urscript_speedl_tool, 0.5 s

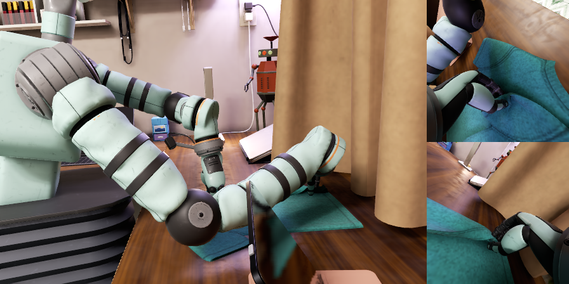R 220 304 822, 0 94 34, 35 -32 88, 12, tips 13 27 105, 18 51 105, 3 52 105. L -15 302 747, 0 94 35, -31 -33 89, 11, tips 13 -28 104, 17 -50 105, 3 -52 106. Base. Camera 1074, -1 21 98, 100 6 0

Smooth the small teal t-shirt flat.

speedl(in_tool([0.000, -0.012, -0.006, 0.24, -0.09, 0.00]), a=5) # right
rq_move(182) # right
set_thumb([-0.001, -0.007, 0.000]) # right
set_index([-0.001, 0.010, 0.000]) # right
set_middle([0.000, 0.009, -0.001]) # right
speedl(in_tool([0.000, -0.013, -0.005, 0.24, 0.09, 0.00]), a=5) # left
rq_move(189) # left
set_thumb([0.000, 0.007, 0.000]) # left
set_index([0.000, -0.009, 0.000]) # left
set_middle([0.000, -0.008, 0.000]) # left
set_base([0.000, 0.000, 0.000])
